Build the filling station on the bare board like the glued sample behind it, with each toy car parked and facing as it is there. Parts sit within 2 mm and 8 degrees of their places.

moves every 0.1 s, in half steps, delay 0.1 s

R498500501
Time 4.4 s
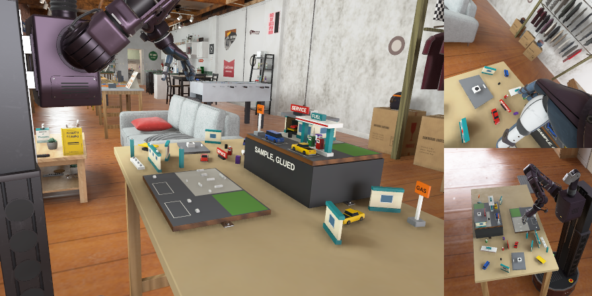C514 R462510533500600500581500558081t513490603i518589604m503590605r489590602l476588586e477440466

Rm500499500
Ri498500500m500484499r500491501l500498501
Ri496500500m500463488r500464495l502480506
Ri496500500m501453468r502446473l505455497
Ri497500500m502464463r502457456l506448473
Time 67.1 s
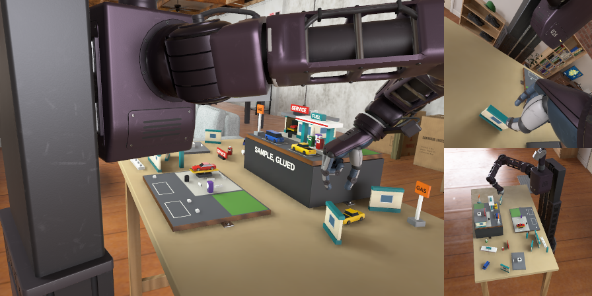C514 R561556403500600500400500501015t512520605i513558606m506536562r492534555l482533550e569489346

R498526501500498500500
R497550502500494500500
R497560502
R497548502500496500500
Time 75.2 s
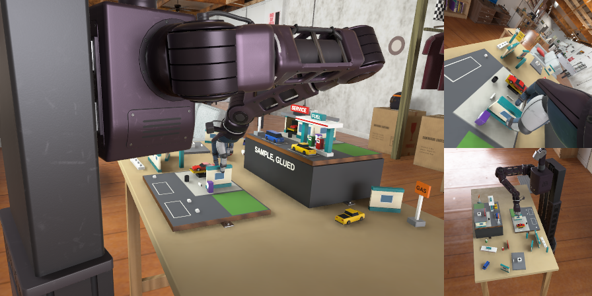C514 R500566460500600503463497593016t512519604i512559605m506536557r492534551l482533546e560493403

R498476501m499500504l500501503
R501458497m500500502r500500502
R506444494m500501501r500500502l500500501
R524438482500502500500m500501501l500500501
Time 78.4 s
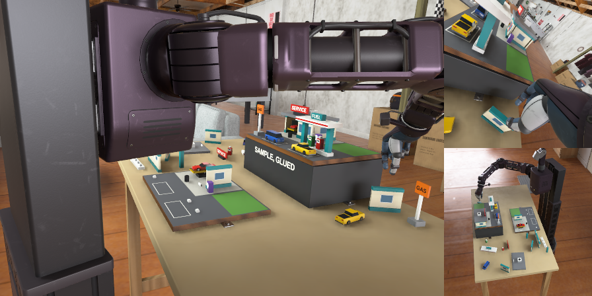C514 R603556435500600500511500599016t512520604i512559605m505537562r492534555l482533550e571495357

R503548498500502500500
R503558498
R502546499
R500532500
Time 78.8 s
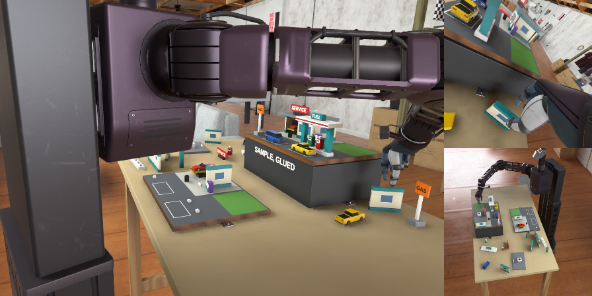C514 R604564435500600500511500599016t512520604i512559605m505537562r492534555l482533550e571499358

R498520501
R497510502
R497506502
hold
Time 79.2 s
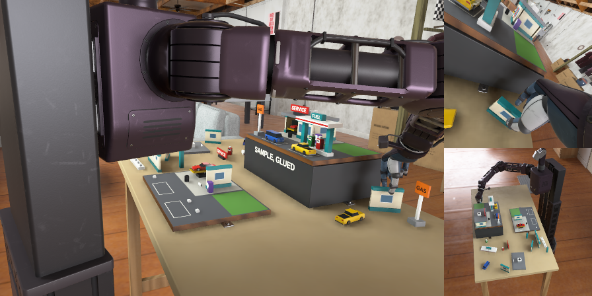C514 R605568435500600500511500599016t512520604i512559605m505537562r492534555l482533550e571502359

hold
R497498499
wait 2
Rt500505500i500495500
hold
Rt500505500i500495500
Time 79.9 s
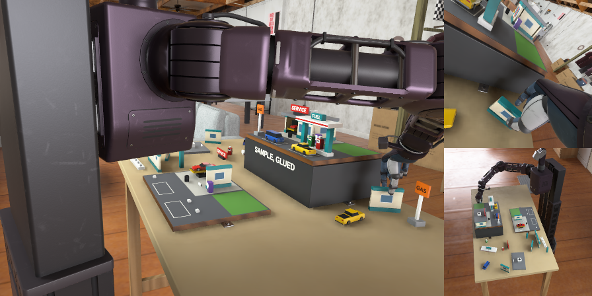C514 R605569435500600500511500599012t512522604i512557605m505537562r492534555l482533550e571502359

Rt500504500i500495500
Rt500504500i500495500
Rt500504500i501495500
Rt500504500i501495500
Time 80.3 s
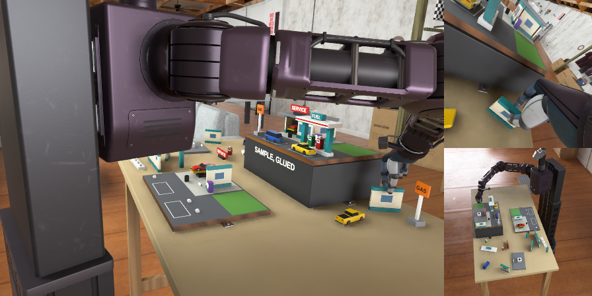C514 R605569435500600500511500599004t513527604i513551605m505537562r492534555l482533550e571502359

Ri500498500
Rt500504498i500495498
Rt501508497i501491497m500500498r500500498l500500498
Rt501512496i502488495m500500497
Ri502489496r500500497l501500498
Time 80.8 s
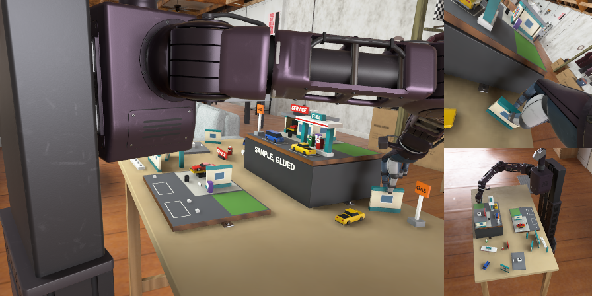C514 R605569435500600500511500599002t512528604i513549605m505537562r492534555l482533550e571502359

R497488499i502489496m500500497l501500498
R497470499r500500498e502478496
R493448499m500500497r500500498l500500498
R485430497
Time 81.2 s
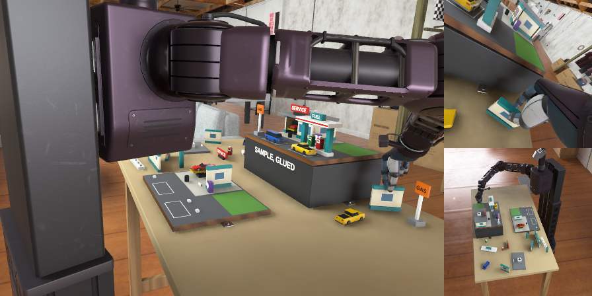C514 R605567435500600500511500599001t512529604i514549605m505537558r492534552l483533547e571501358

R466418489500496500500t502512496m500500497r500500498l500500498
R442414480500494500500
R415424472500490500500m500500498r500500498l500501498
R393442466500488500500m500500498r500501498e483456434
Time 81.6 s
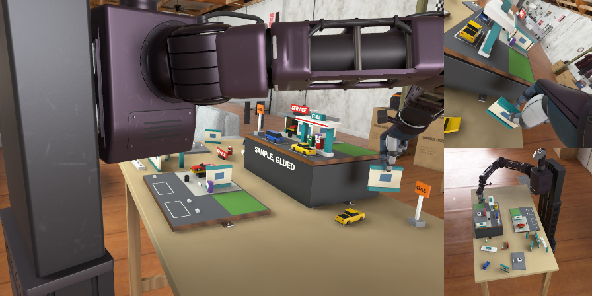C514 R599552433500600500510500600001t513529604i514549605m505537555r492534550l482533545e571492352

R379462461498486501500e480466433
R372478458498486501500e479478436
R370492457498484501500e481492442
R372498460498484501500m500501499r499501499l500501499
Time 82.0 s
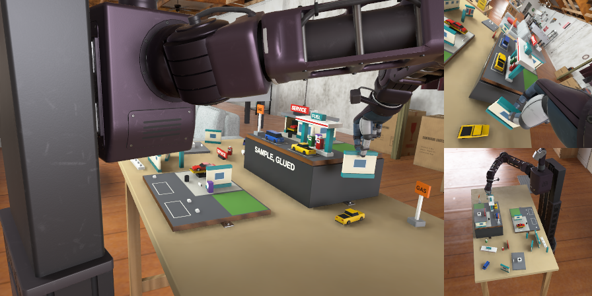C514 R578544426501600500501500600001t513529604i514549605m505537553r492535548l482534544e567485340

R368502467499484503500
R364502479499484503500
R365500497501484502500
R368500518500482500500
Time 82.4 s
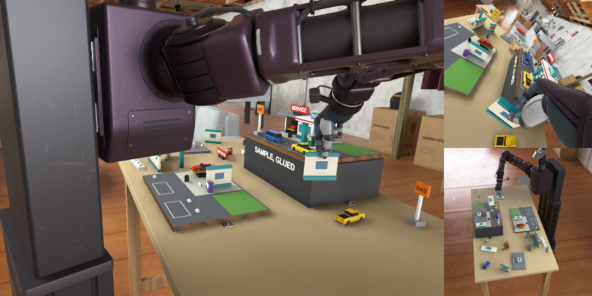C514 R553544420501600500491500600002t513529604i514549605m505538553r491535547l482535543e564485333

R374502542498482501500e524474599
R382502563498484501500e523474634
R392502582499484503500e515480655
R405500596501484502500e501490659
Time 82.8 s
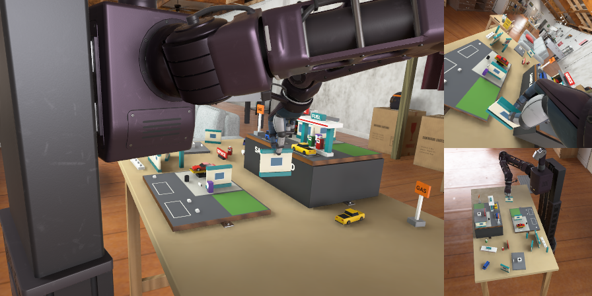C514 R529543426501600500480501598002t513529604i514549605m505538553r491535547l482535543e568481350

R414500604501484502500e487494655
R422500609501486502500e473496647
R425502612501486502500e461500637
R426504613503486501500e451504629
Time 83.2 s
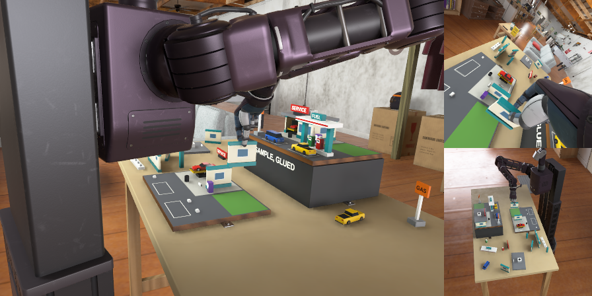C514 R512544445500600499470501595002t513529604i514549605m505538553r491535547l482535543e567479380

R427512611502486499500
R429524610502488499500
R442544588
R466566554
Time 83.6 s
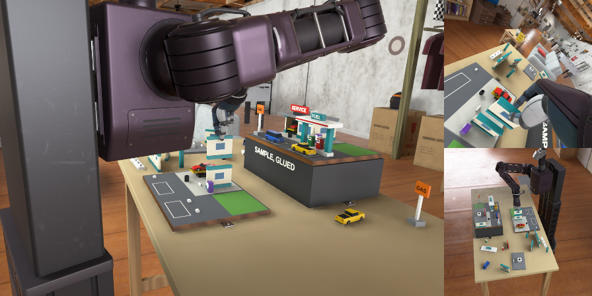C514 R499546466501600499461501592002t513529604i514549605m505538553r491535547l482535543e556480404

R488572523
R501558506
R501534502
R500520500500500500500
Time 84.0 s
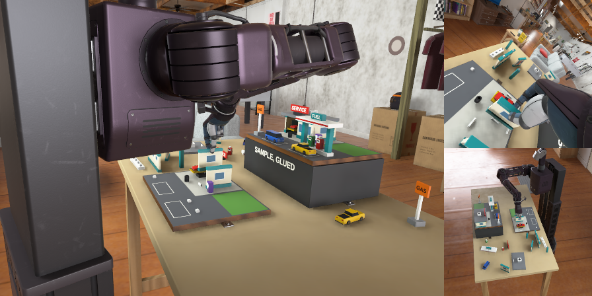C514 R494558474500600500460500592002t513529604i514549605m505538553r491535547l482535543e552491412

R500512500
Re498496501
R500504500
hold
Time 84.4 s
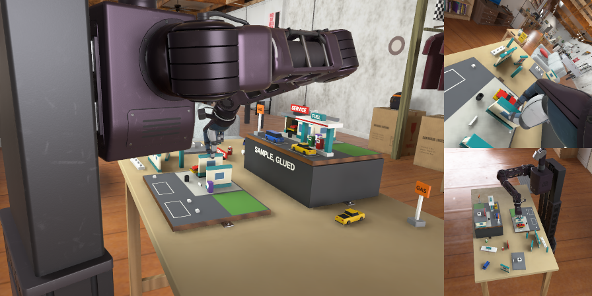C514 R494561474500600500460500592002t513529604i514549605m505538553r491535547l482535543e552493413

hold
R498502501
hold
hold
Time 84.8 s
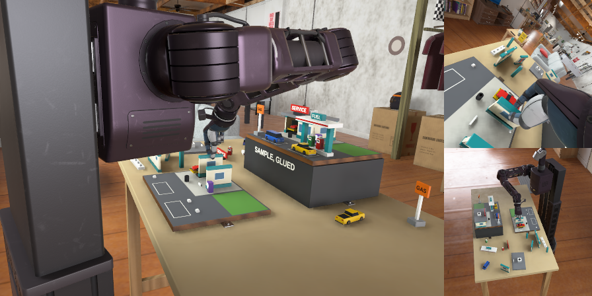C514 R494562474500600500460500592002t513529604i514549605m505538553r491535547l482535543e552493413

R499498498
hold
hold
hold
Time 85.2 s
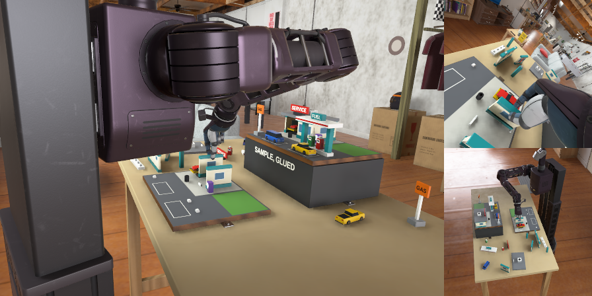C514 R494562474500600500460500592002t513529604i514549605m505538553r491535547l482535543e552493413

hold
R497506499503502498500
R499510498506506499500
R499512498
R499512498502504499500
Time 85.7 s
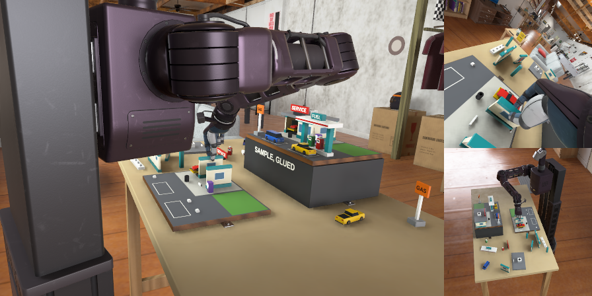C514 R494563474501600502462498593002t513529604i514549605m505538553r491535547l482535543e553495412

R496512500t503512496r500501500
R496512500
R498508501
R500506500
